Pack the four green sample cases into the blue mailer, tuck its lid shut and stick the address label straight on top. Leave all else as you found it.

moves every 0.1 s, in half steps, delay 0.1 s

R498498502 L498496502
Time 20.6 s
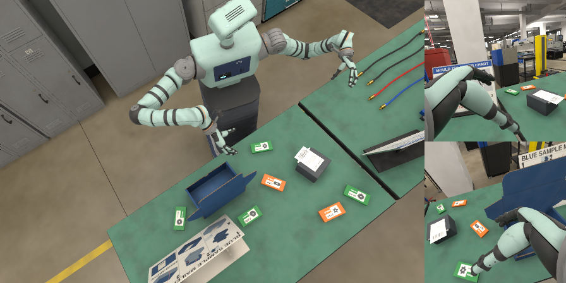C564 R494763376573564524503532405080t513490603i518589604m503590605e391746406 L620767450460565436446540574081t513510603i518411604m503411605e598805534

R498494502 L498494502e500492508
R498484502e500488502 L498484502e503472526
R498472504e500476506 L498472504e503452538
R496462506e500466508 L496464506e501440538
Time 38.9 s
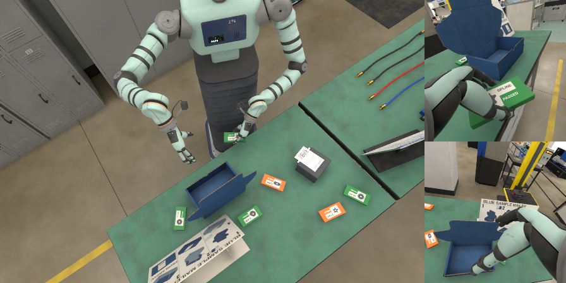C564 R453716350542590513505513401080t513490603i518589604m503590605e388704419 L491806402443582502504500600032t515491606i514430607m505462553e573767475

B507496425
B507496426
B507496429
L502496502 B507497433
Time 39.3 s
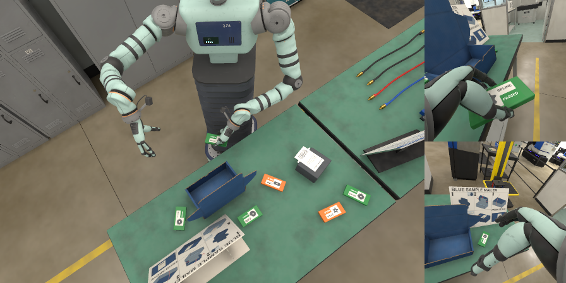C564 R419716358544590504482513402080t513490603i518589604m503590605e371704440 L468806400445582515526500596032t515491606i514430607m505462553e564767452

B506497441
B505497450
B504498461
B502499473
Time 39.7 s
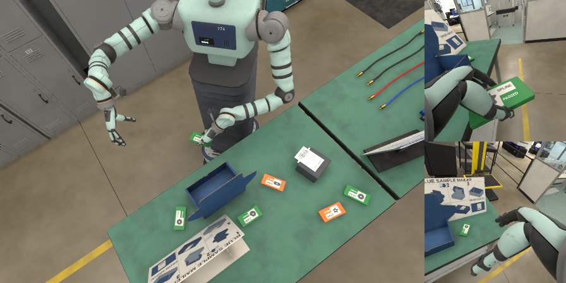C564 R393716369544590496465513407080t513490603i518589604m503590605e361704459 L449806402448582525543500590032t515491606i514430607m505462553e553767436

B501499487
B501500493
B502502487
B504505475
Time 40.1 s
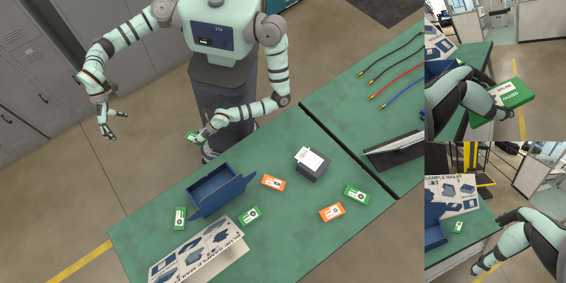C564 R386716374543590493460513409080t513490603i518589604m503590605e359704465 L444806404450582528548500587032t515491606i514430607m505462553e549767432

B506507463
B508509451
B510510442
B512511434
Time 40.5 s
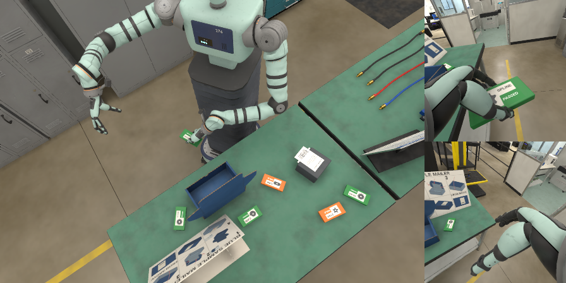C564 R373716384542590488448513415080t513490603i518589604m503590605e359704479 L435806405454582534559500580032t515491606i514430607m505462553e541767417

B513512429
B513512426
B512512425
B512513427
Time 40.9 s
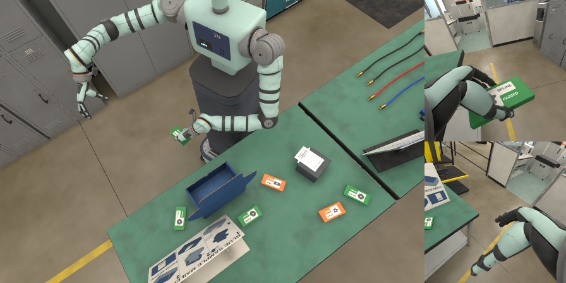C564 R357716399539590480433513427080t513490603i518589604m503590605e361704494 L421806409461582542574500568032t515491606i514430607m505462553e530767403

B512512432
B511510438
B509509446
B507508457
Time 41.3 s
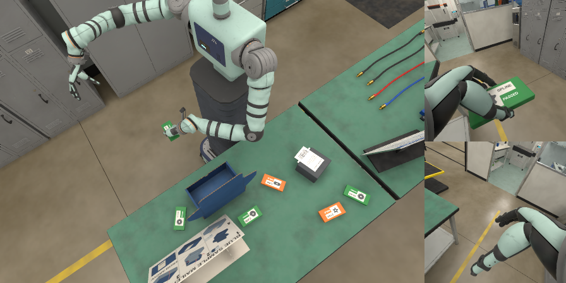C564 R344716421534590472419513442080t513490603i518589604m503590605e367704513 L409806417471582550586500551032t515491606i514430607m505462553e513767388

B505506469
B503503481
hold
hold
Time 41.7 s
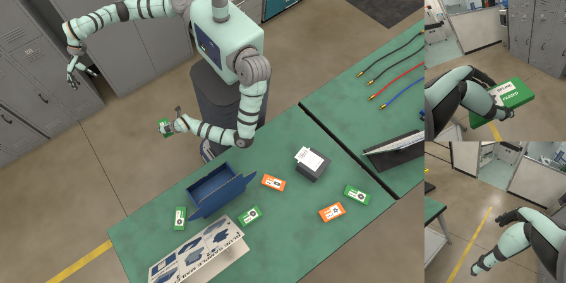C564 R339716432531590469414513451080t513490603i518589604m503590605e371704521 L403806421476582552591500542032t515491606i514430607m505462553e504767382

hold
hold
hold
L517492480502490496500
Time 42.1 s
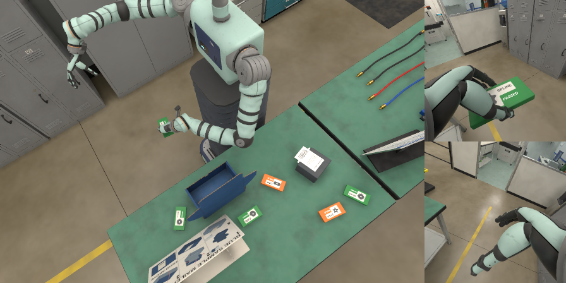C564 R339716433531590469414513451080t513490603i518589604m503590605e371704521 L403806422476582552591500542032t515491606i514430607m505462553e504767382

L535486457506476492500
L550482435508464488500
L560480420508456484500
L564482412506452484500
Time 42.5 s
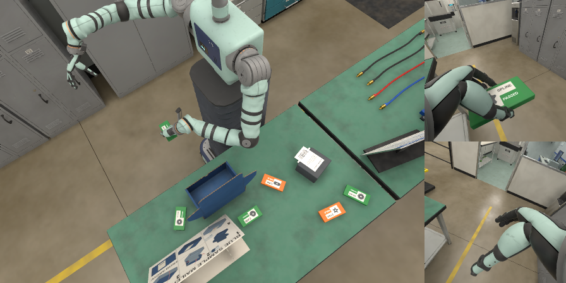C564 R338716432531590469414513451080t513490603i518589604m503590605e371704521 L409804413473582551583493556032t515491606i514430607m505462553e512768382

L564484412504448486500e554502511
L564484412502448488500
L564484414502448490500
L566488414500448490500
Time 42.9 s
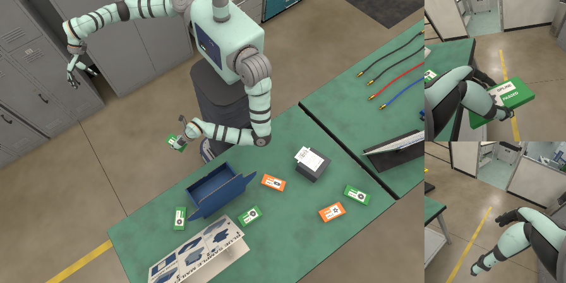C564 R339716432531590469414513451080t513490603i518589604m503590605e371704521 L422800393464583542556483581032t515491606i514430607m505462553e525768384

L568490416496448492500e537504525
L570490418494446494500e535504525
L572490420492446496500e531506529
L574492420490448498500e529506531
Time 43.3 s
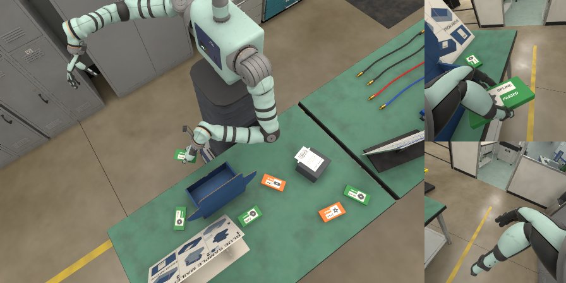C564 R339716432531590469414513451080t513490603i518589604m503590605e371704521 L435798374455586525519482596032t515491606i514430607m505462553e534769389

L574494422490448498500e525504531
L574496426488448500500e521504531
L576498426484448502500e521504531
L580500428482448504500e519504529
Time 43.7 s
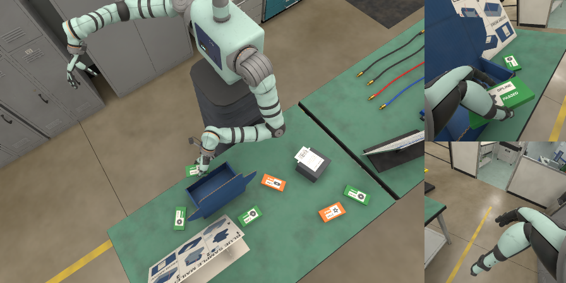C564 R339716432531590469414513451080t513490603i518589604m503590605e371704521 L451797356450587501481489598032t515491606i514430607m505462553e540769395

L578500434482452504500t500475495i501525495e515502526
L565502446484462504500e509502520
L547502463488472504500e504502514
L527502481492484502500e500502508
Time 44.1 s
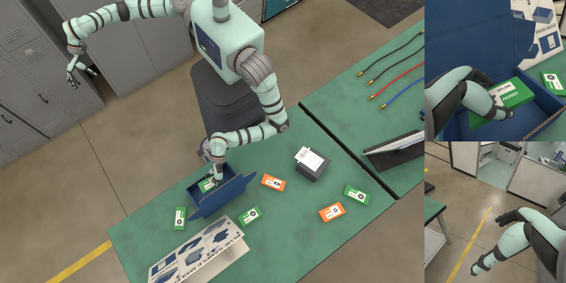C564 R339716432531590469414513451080t513490603i518589604m503590605e371704521 L466798340451583474450498587032t515491605i512431606m505462553e544770401

L510498494e496502504
L502496500500498500500e496500500
hold
hold
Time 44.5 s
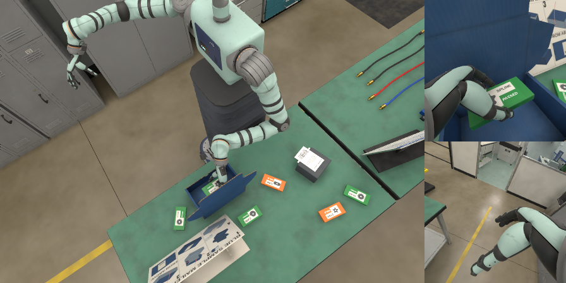C564 R339716432531590469414513451080t513490603i518589604m503590605e371704521 L469798337452582468444500583032t515491605i512431606m505462553e545770402

hold
hold
hold
L500498502
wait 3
L498512494t499475496
